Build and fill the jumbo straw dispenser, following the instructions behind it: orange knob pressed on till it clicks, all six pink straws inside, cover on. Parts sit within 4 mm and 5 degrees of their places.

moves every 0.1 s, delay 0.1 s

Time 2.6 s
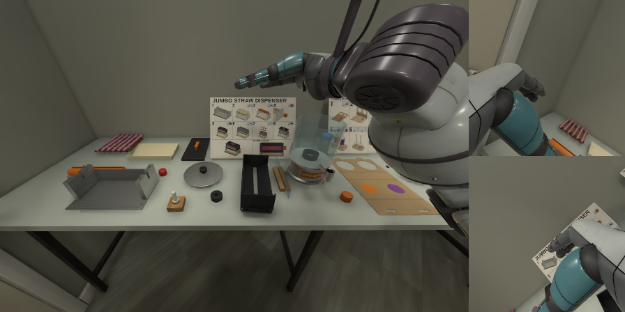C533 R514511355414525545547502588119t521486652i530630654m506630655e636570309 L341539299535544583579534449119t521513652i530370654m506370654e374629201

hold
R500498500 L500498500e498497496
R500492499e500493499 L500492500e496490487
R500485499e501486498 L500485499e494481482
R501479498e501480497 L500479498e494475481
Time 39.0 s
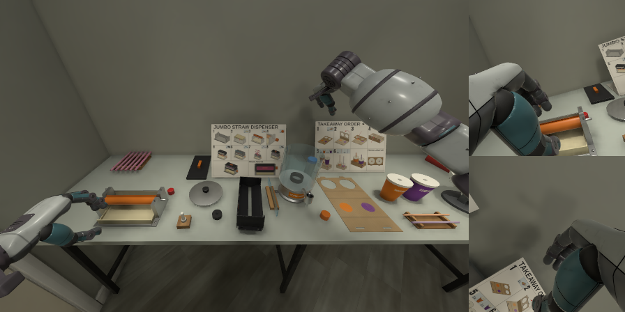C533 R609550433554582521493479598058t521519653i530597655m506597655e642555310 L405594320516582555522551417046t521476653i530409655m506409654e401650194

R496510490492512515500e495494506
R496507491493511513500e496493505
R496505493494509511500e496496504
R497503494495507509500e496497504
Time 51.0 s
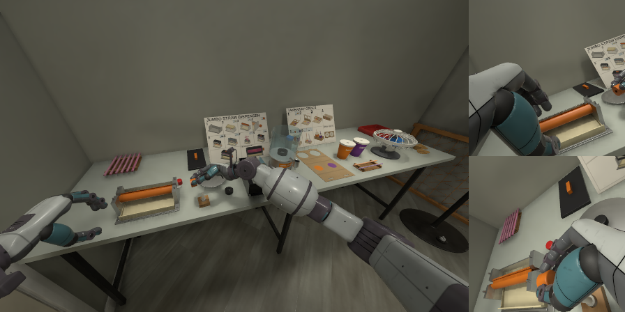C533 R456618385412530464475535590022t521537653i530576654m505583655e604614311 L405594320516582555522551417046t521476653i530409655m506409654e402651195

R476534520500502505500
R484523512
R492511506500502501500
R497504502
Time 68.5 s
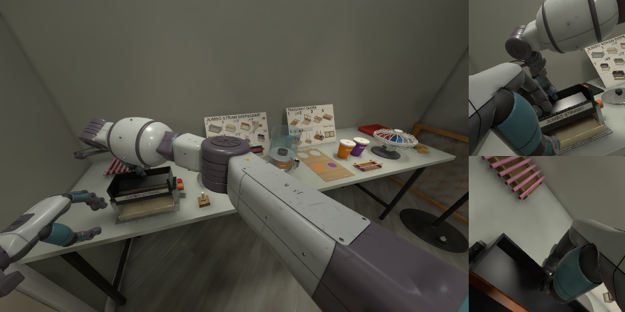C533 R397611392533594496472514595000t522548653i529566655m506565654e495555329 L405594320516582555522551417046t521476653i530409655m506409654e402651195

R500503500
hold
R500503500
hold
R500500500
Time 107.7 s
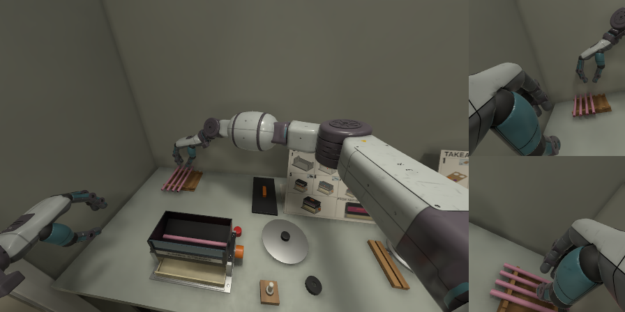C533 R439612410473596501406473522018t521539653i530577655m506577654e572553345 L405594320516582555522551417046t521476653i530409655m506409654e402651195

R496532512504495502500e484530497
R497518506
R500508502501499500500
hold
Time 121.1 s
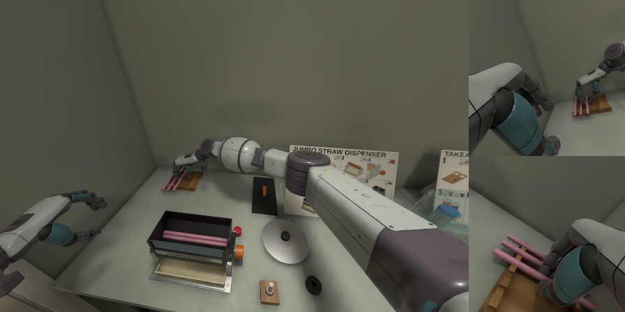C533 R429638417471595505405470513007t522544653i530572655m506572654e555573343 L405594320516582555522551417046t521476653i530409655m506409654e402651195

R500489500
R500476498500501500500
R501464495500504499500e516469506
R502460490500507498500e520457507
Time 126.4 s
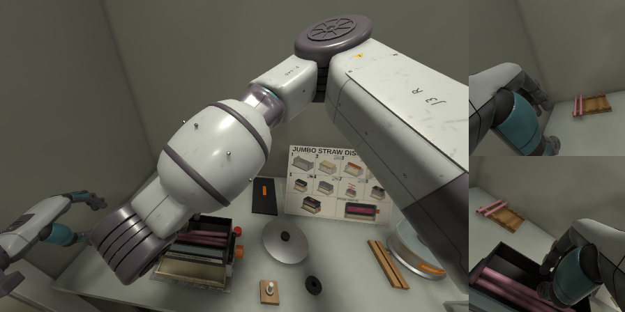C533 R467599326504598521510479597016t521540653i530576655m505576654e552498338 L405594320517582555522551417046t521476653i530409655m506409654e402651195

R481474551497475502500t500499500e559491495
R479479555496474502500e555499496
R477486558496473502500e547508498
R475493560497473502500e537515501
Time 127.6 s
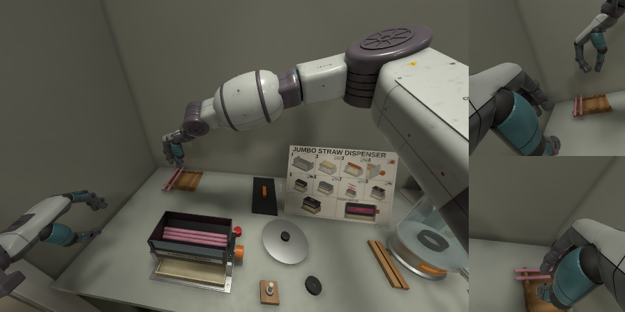C533 R439593388487599503422488561018t521539653i530577655m505577655e572507340 L405594320516582555522551417046t521476653i530409655m506409654e402651195

R484527536502484505500
R483533535503484505500
R481540534504484506500
R481546533505484506500e474580503
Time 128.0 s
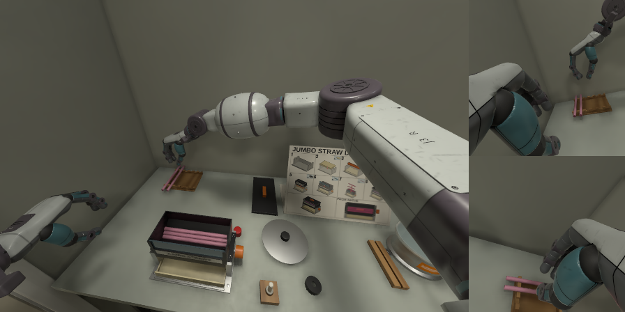C533 R432602402481598501410482540018t521539653i530577655m505577655e567530346 L405594320516582555522551417046t521476653i530409655m506409654e402651195

R484548529505485506500e470573498
R486544524505488506500e468560495
R490534517504492505500
R493522510504495503500
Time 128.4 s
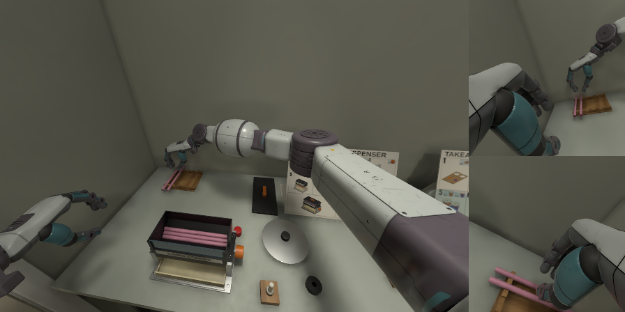C533 R424622416472596502406472517018t521539653i530577655m505577655e552564345 L405594320516582555522551417046t521476653i530409655m506409654e402651195

R496510504
R499503501501499501500
hold
hold
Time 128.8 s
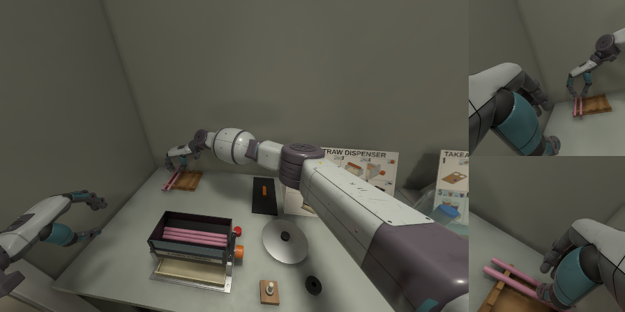C533 R423626418470595504406469513018t521539653i530577655m505577655e549568344 L405594320516582555522551417046t521476653i530409655m506409654e402651195

R500513499500500499500
R501524499
R500528499
R500521500501500500500
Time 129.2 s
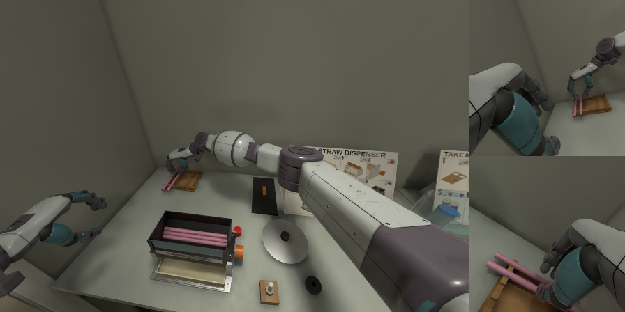C533 R423632417470595503405470513018t521539653i530577655m505577655e548572343 L405594320516582555522551417046t521476653i530409655m506409654e402651195

R501516500e498506498
R501511500
hold
hold
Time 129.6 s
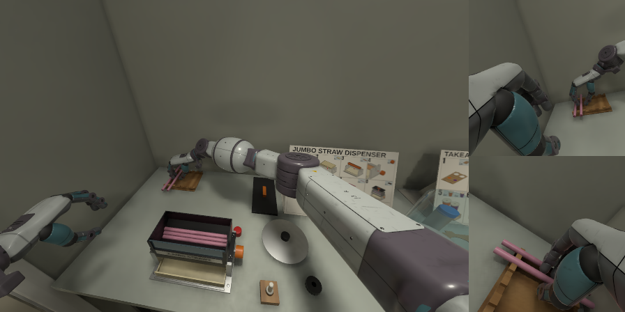C533 R423638418470595504405470512018t521539653i530577655m505577655e547574342 L405594320516582555522551417046t521476653i530409655m506409654e402651195

hold
Rt501500501i500498500m500498500
Rt500504501i500495500m500495500
Ri500494500m500494500
Rt500506500i500499500m500500499
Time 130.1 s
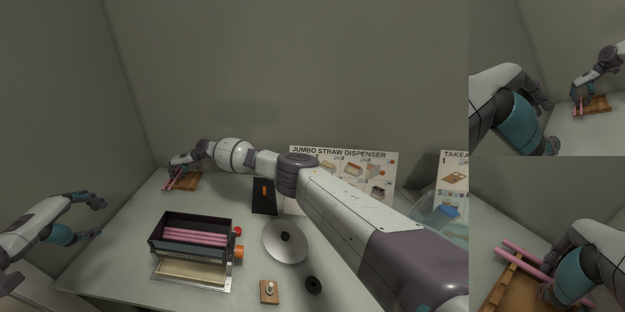C533 R423638418471595504405470512014t521540654i530575655m505575655e547574342 L405594320516582555522551417046t521476653i530409655m506409654e402651195

R500502500t500506499
Rt500506499
Rt500502499i500496499m500499500
Rt501504498i500493498m501496499
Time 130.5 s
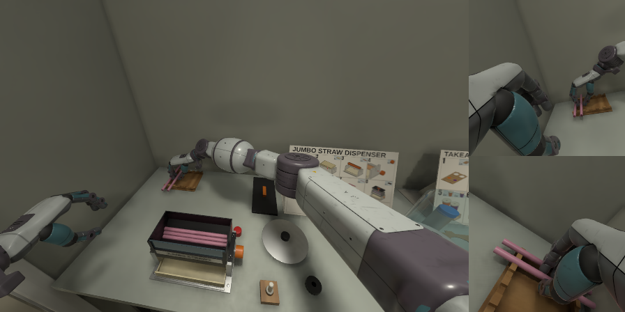C533 R423639417471595504405470512010t521546653i530576655m505576654e547574342 L405594320516582555522551417046t521476653i530409655m506409654e402651195

Rt501508497i500490497m501495498
Rt501510497m500496499
Rm500497499
hold
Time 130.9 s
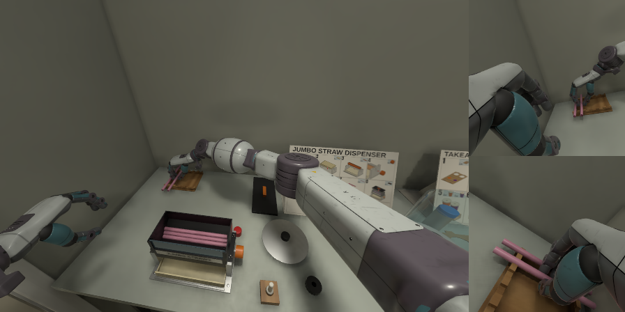C533 R423639417470595504405470513008t521546653i530573655m506574654e547574342 L405594320516582555522551417046t521476653i530409655m506409654e402651195

hold
R501488499
R502476496500501500500
R505466489500503500500
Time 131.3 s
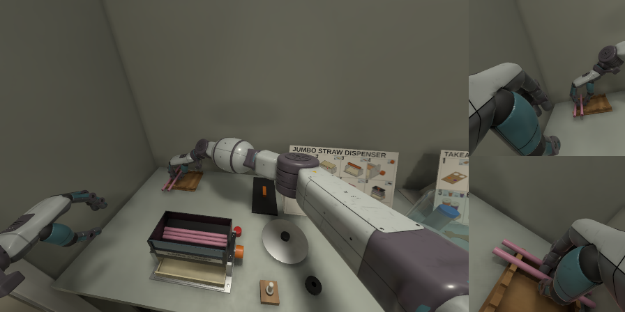C533 R423637417471595504405470513008t521546653i530573655m506574654e548574342 L405594320516582555522551417046t521476653i530409655m506409654e402651194

R508464478500504500500e535466508
R512458467500506500500e544451508
R516456458499507500500e546437505
R517457456499507500500e539431501
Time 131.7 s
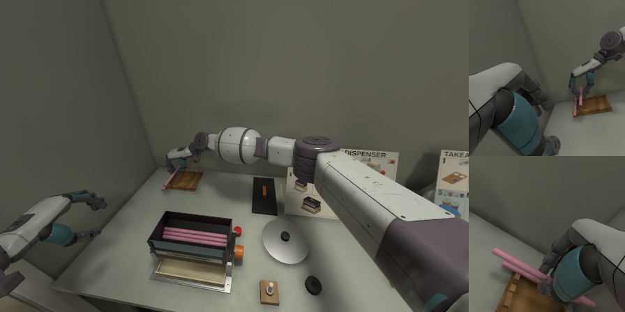C533 R426622409471596507406470519008t521546653i530573655m506574654e562559346 L405594320517582555522551417046t521476653i530409655m506409654e402651194

R516458457499507499500
R515462459498507499500
R514463461498507499500e521445490
R515465461498507499500e527470490
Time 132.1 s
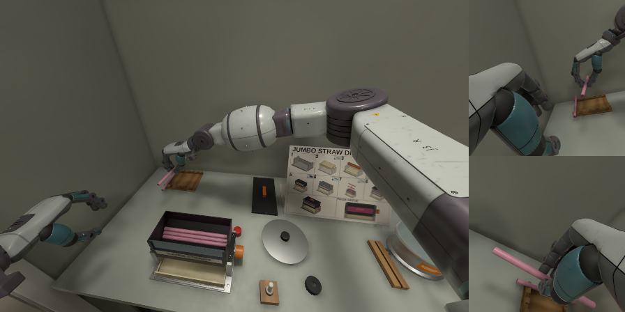C533 R434603389472596510409471530008t521546653i530573655m506574654e577523343 L405594320517582555522552417046t521476653i530409655m506409654e403651195

R516466459499509499500e531487491
R518467456499511500500e532494491
R519468451499514500500e531497491
R522473446498517500500e526501492 Le499500500
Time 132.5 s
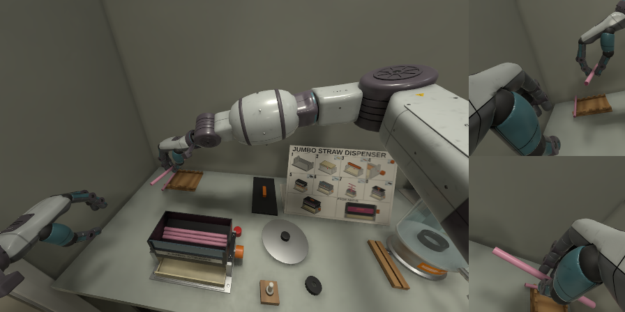C533 R441588371474596513415471543008t521546653i530573655m506574654e591519339 L405594320517582555522551417046t521476653i530409655m506409654e402651195

R523477442498521500500e518499494
R524482441498523501500e507496497 Le501498498
R526492439497525500500e495496501
R526494440497527500500e480489504
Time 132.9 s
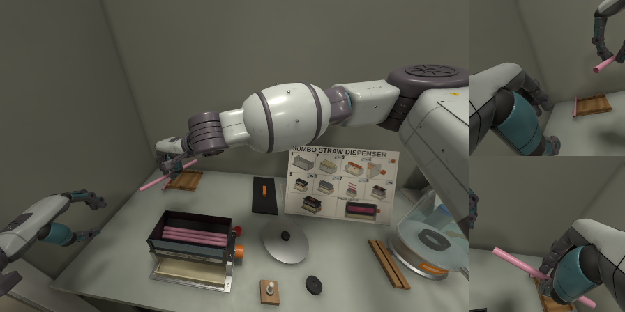C533 R452580347476595518433470568008t521546653i531573655m506574654e596519338 L405594320517582555522551417046t521476653i530409655m506409654e402650194

R526502440497529500500e463488508
R525507443497531499500e447480510
R522514455496532497500e434481510
R518524469496532494500e426484508
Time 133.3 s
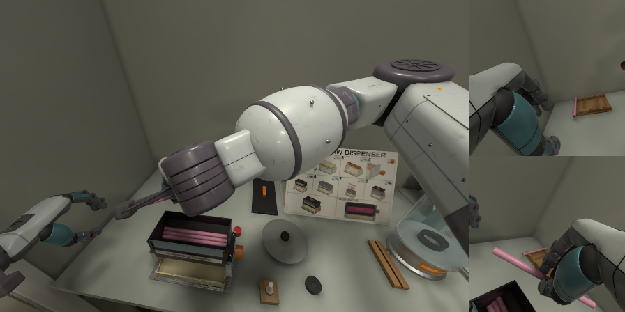C533 R462580326480596522463472588008t521546653i531573655m506574654e585515340 L405594320516582555522551417046t521476653i530409655m506409654e402651195

R512535488497530492500t502510498e426478502
R507540504498528491500e432472496
R503533512498522492500e449474493
R501524511499515494500e463481493
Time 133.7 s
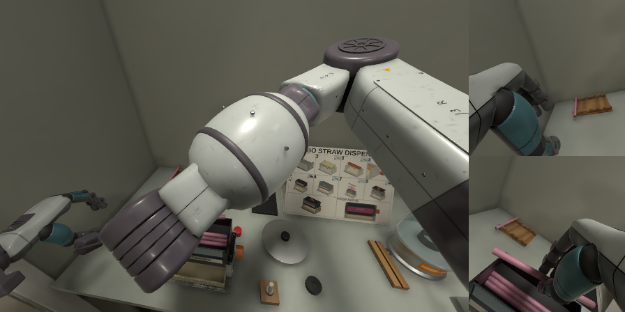C533 R468593319495597523502477597008t521545653i531573655m506574654e558507341 L405594320516582555522551417046t521476653i530409655m506409654e402651195

R501513507e480487495
R501505502500502498500
hold
hold
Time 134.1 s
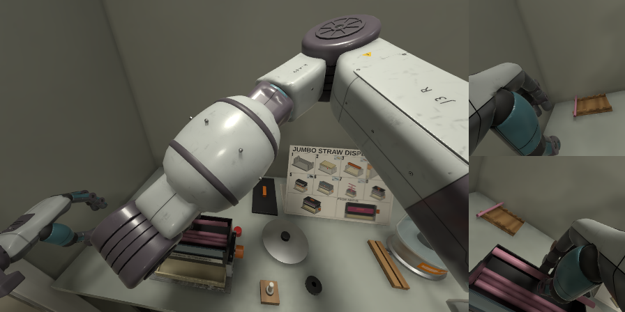C533 R469599322503597522514478597008t521545654i531573655m506574654e549502339 L405594320516582555522551417046t521476653i530409655m506409654e402651195

R499512500500502498500
R498523499500504498500
R498528499e484518505
R499524500e490514504
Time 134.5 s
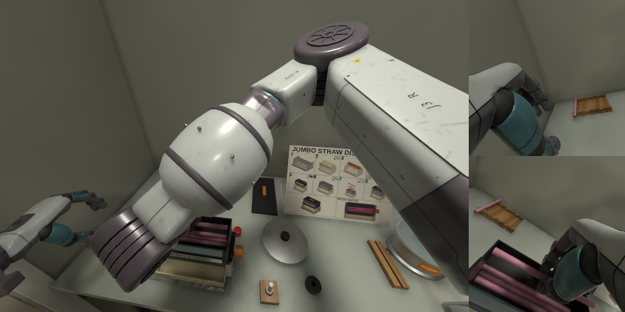C533 R469605322506597522516477596008t521545654i531573655m506574654e544507341 L405594320516582555522551417046t521476653i530409655m506409654e402651195

R501518500e494512503
R501511499e496508502
R500505500
hold
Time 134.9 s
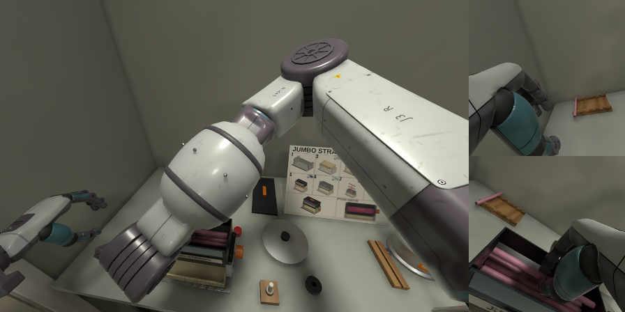C533 R469612322506597522517477596008t521545654i531573655m506574654e542511341 L405594320516582555522551417046t521476653i530409655m506409654e402651195

hold
hold
R501500500499500500500t502508497i499495498
Rt501503499i500498499m500499499
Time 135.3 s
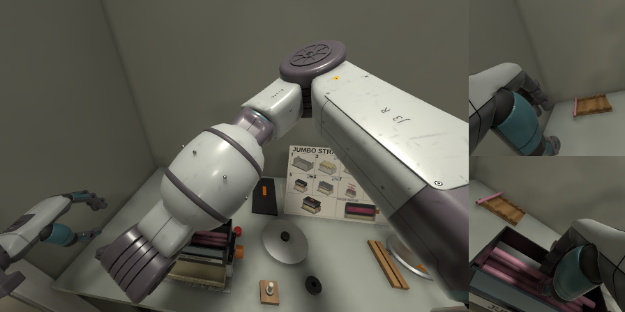C533 R469612322506597522516478596008t521545654i530573655m506574654e542511342 L405594320516582555522551417046t521476653i530409655m506409654e402651194

R500500500t500499500i500501500m500501500
R499498500
R499487500t500499500i500501500m500501500
R499476501t500499500i500501500m500502500
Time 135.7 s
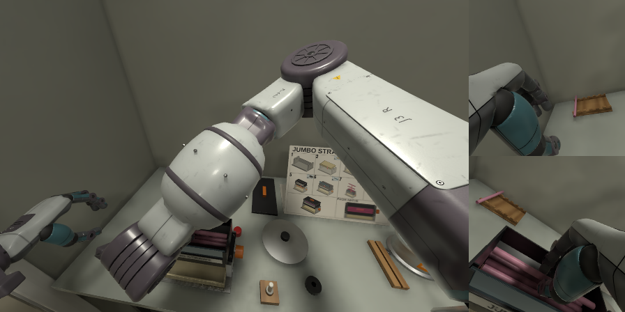C533 R469610322506598521516478596011t521544654i530575655m506575654e543510341 L405594320516582555522551417046t521476653i530409655m506409654e402651194

R497470505500497499500t500497500i500503500m500503500e512477494
R492471512500494499500t500496500i500504500m500504500e515474493
R482474527498488499500t500495500i500502500e525478494
R474480540497482498500t500497500m500501501e530485496
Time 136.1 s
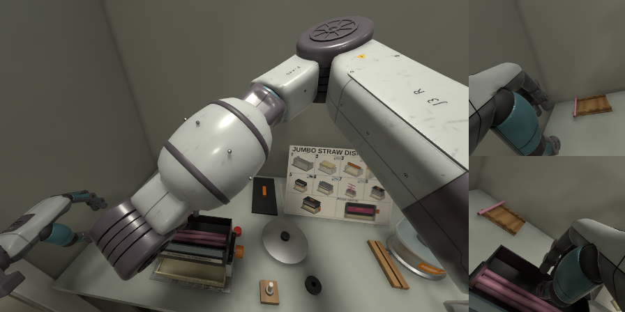C533 R466600326505598521510478597018t521540654i530578655m506579654e547503340 L405594320517582555522551417046t521476653i530409655m506409654e402651195

R470484550497477498500m500499501e532491497
R469489553497475498500m500498500e530498499
R470493555497475499500e529504501
R471498556496475500500i499500500e526511503
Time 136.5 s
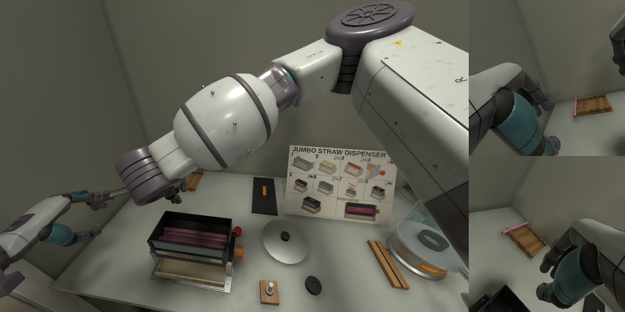C533 R454594346504598518478484596019t521538654i530578655m506578655e558498338 L405594320516582555522551417046t521476653i530409655m506409654e402651194

R472502558496474500500e521516505
R473505559496474500500e514519506
R473506558497475501500e506518506
R474508557497475502500e499518506
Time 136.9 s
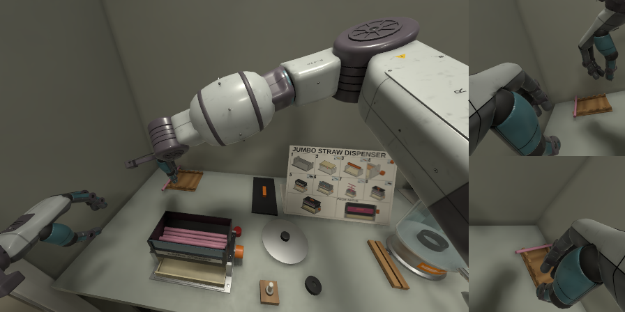C533 R442595369502599512444491583019t521538654i529578655m506578654e564503340 L405594320516582555522551417046t521476653i530409655m506409654e402651195

R475509553498477502500
R477513548498479502500e483520507
R479517543498480502500e481523507
R480520540498481502500
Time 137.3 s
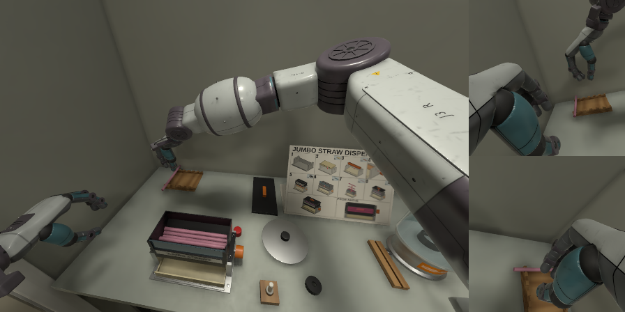C533 R430599392498600507419494558019t521538654i529578655m506578654e558512343 L405594320516582555522551417046t521476653i530409655m506409654e402651195

R480524538498482502500
R480529538499483502500
R479534537499482502500
R480538534499483502500
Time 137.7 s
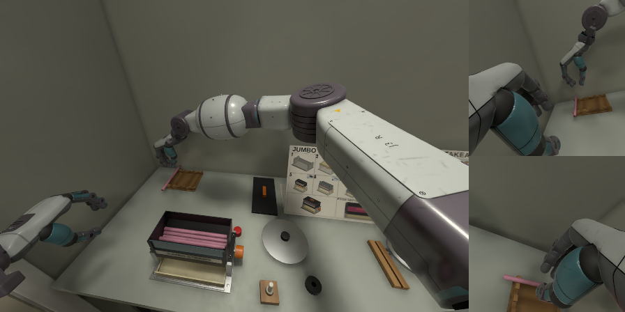C533 R423608406496600504408495538019t521538654i529578655m506578654e551529346 L405594320516582555522551417046t521476653i530409655m506409654e402651195

R482540530499484502500
R485536524500487501500e451544489
R489529516501490501500e457528489
R493517509501494500500e471516490
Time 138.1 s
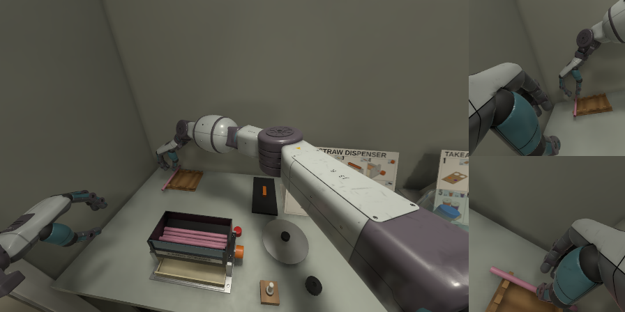C533 R415625418493600500401493515019t521538654i529578655m506578654e528557342 L405594320516582555522551417046t521476653i530409655m506409654e402651194

Re487508495
hold
hold
R500501500
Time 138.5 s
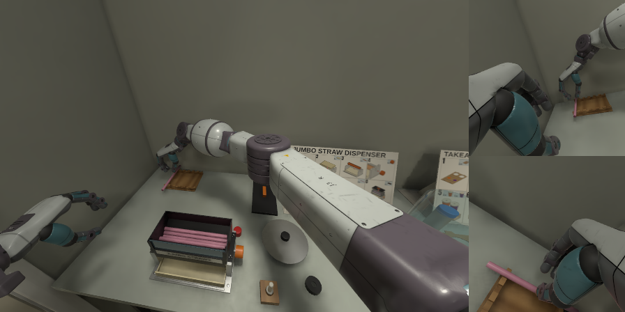C533 R415627419493600500401493513019t521538654i529578655m506578654e524559341 L405594320516582555522551417046t521476653i530409655m506409654e402651195

R499506500
R500517499501500500500
R500525499
R501524500
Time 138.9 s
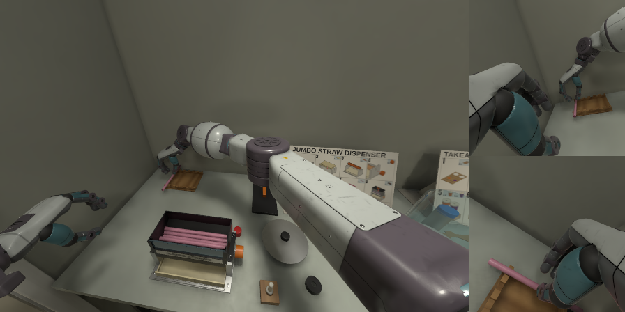C533 R415631419493600501401493513019t521538654i529578655m506578654e524561341 L405594320516582555522551417046t521476653i530409655m506409654e402651195

R500519500
R500513500
R499508499
R500504500
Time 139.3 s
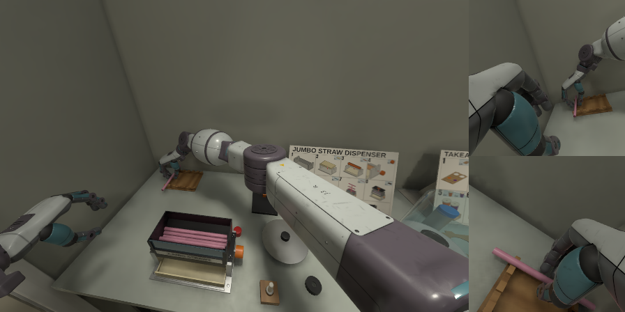C533 R415639419493600501401493513019t521538654i529578655m506578654e522566339 L405594320516582555522551417046t521476653i530409655m506409654e402651195

hold
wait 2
Rt500505500i500497500m500497500
Rt500507500i500495500m500495500
Ri500495500
